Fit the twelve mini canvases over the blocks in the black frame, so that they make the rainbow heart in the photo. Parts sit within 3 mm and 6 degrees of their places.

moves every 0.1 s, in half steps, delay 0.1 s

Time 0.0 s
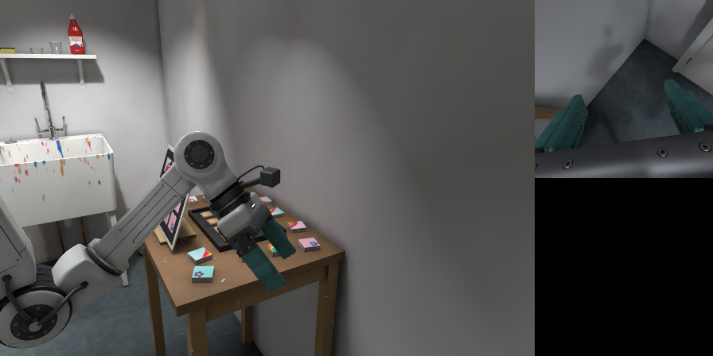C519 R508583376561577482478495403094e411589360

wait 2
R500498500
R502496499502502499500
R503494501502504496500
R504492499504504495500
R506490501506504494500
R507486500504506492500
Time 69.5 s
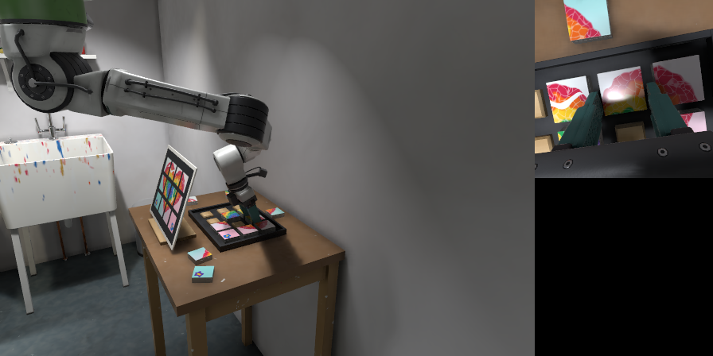C519 R489623515532593519551500414056e487529432

R542444542500502500500
R561466562500504500512
R565492570500506500500
R555516560
R541534544501504498500
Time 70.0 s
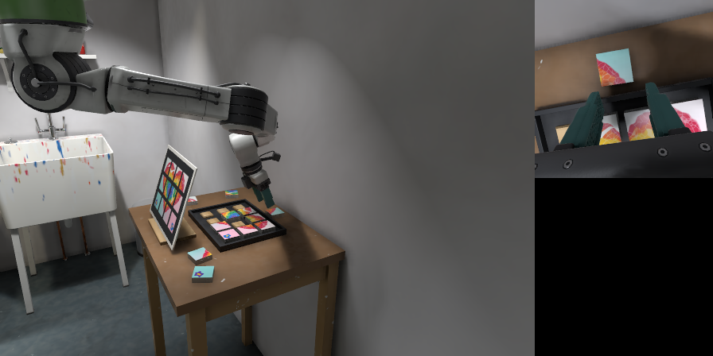C519 R502617529532593518549500413052e486527443

R525534526
hold
R502504501
hold
R500500500
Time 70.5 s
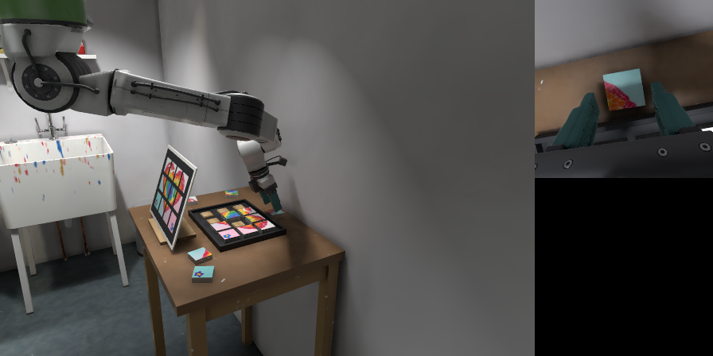C519 R506622532533593518548500412064e485531447

hold
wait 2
R498516499
R498532499
R498536499
R500524500
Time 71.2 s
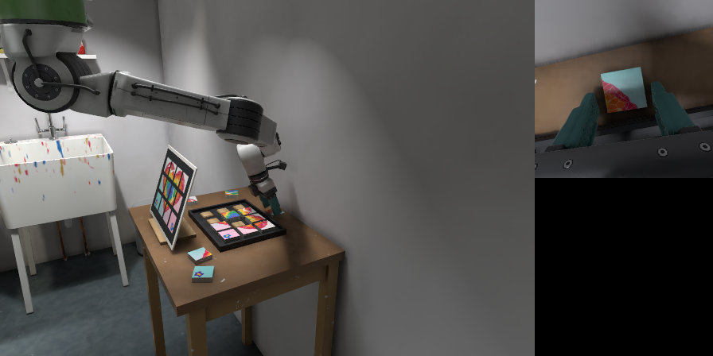C519 R506627532533593518548500412064e484534448

R500514500
hold
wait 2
R500498500500500500477
hold
hold
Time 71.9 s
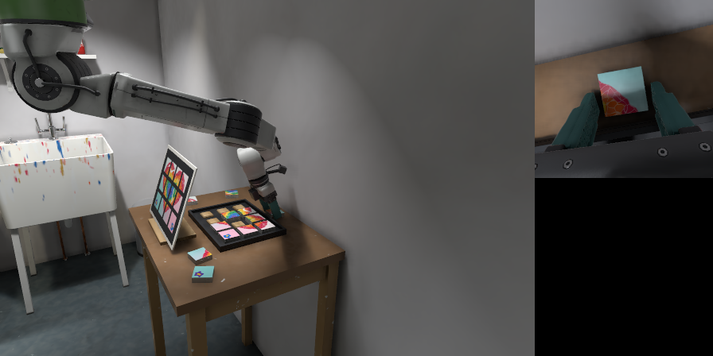C519 R506629532533593518548500412060e483535449

hold
hold
hold
R501484498500500500490
R501458498500500500490
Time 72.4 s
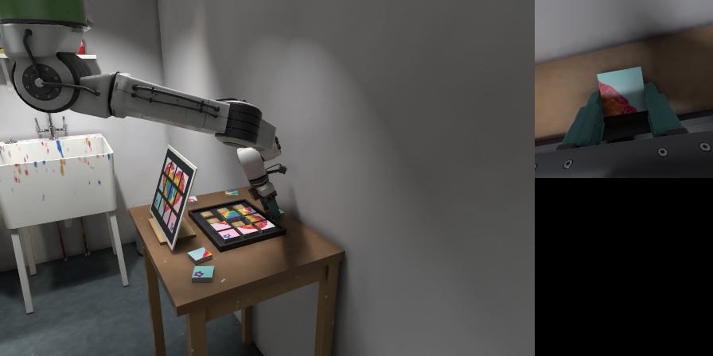C519 R506628532533593518548500412049e484535448

R496452501502492499500
R486472504502476501500
R484490506500464500500
R482494505500460500500
R482494505500460500500
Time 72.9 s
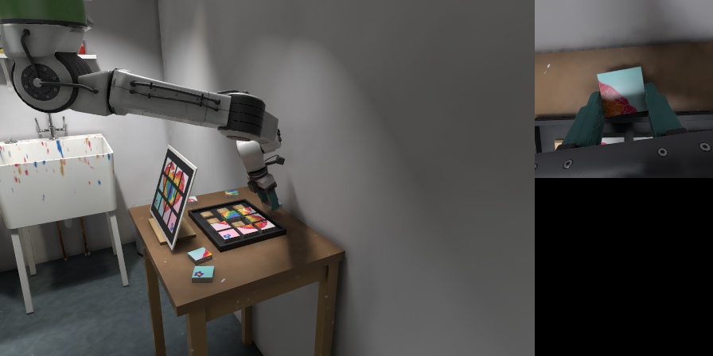C519 R502621533529592526566500425049e486530444

R482494503500460500500
R480496502500460500500
R480496502500462500500
R483494501499462502500
R483494501499460502500
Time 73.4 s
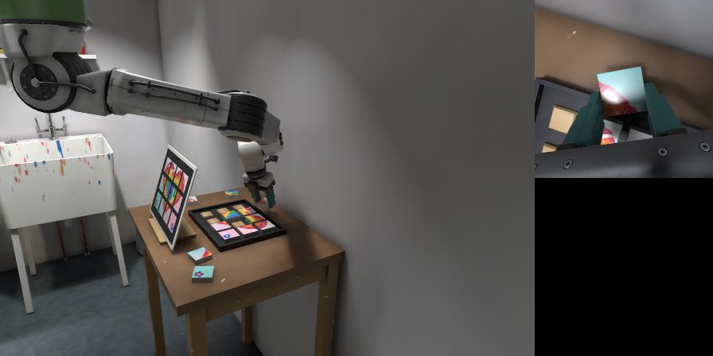C519 R498620534518592533588500453049e486530439

R483496501499460502500
R481496501500460500500
R482496499500462500500
R482496499500462500500
R484496499498460501500
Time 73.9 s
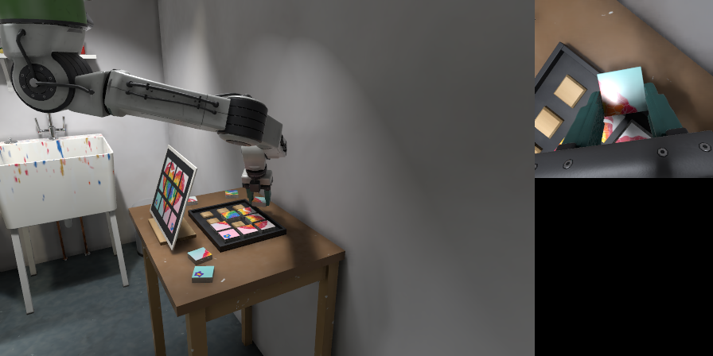C519 R493619534505593537599500487049e486532436

R482496499498460501500
R482496499498460499500
R482496497498460499500
R482496497498460499500
R482496499500462500500
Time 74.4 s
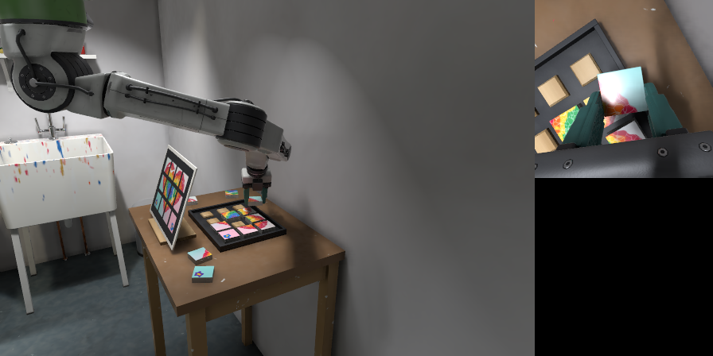C519 R488618533491593534597500523049e486534436

R482496499500462500500
R482496497498460499500
R480496496498460499500
R480496496498460499500
R480496496498460499500
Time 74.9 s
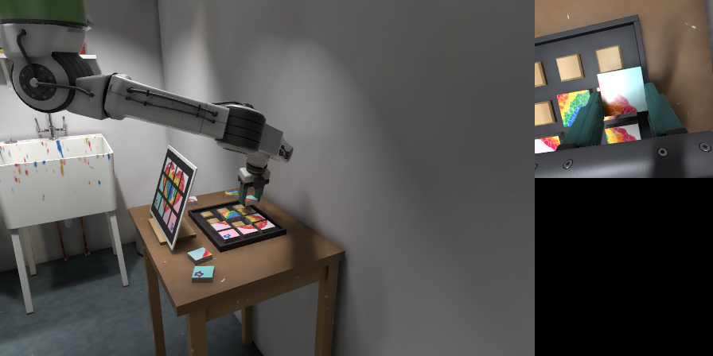C519 R483617533480594528583500556049e485536438

R480496496498462499500
R480496496500462500500
R480498496500460500500
R480498496498460499500
R480496496498462499500
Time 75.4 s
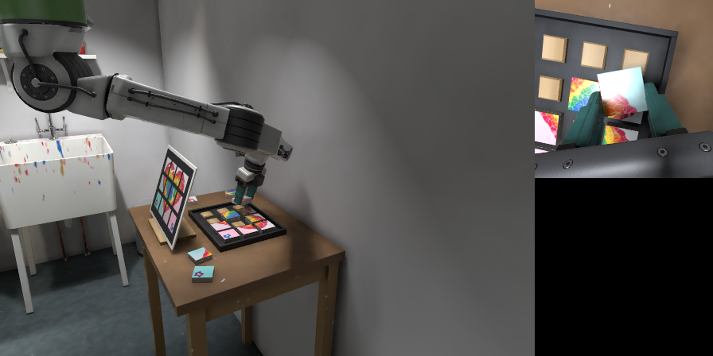C519 R478616532472594519557501582049e484537442

R480496496500462500500
R478498496500460500500
R478498496500460500500
R478498498500462500500
R478498498500462500500
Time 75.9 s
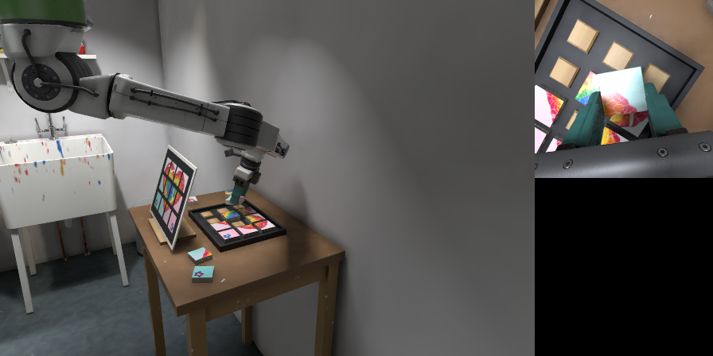C519 R473616531468594508525501597049e483536447

R478500498499460502500
R478500498501460502500
R475502499501462502500
R475502501499462502500
R476504503499462502500
